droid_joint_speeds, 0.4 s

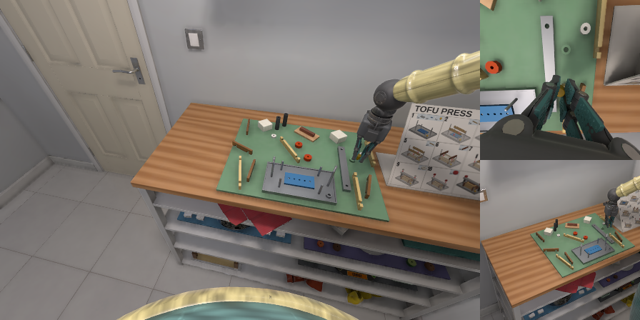R joints 141 36 12 104 -51 -48 -127, 726 -402 111, 2 -1 -100, -48 -88 0, 11. Torso joints 649. Base. Camera 132 3 641, 72 3 -70, 5 -100 0

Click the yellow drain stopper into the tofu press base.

[0.36, -0.35, -0.25, 0.40, 0.39, 0.23, 1.34, 1.00, 0.002, 0.000, 0.000, 0.000]
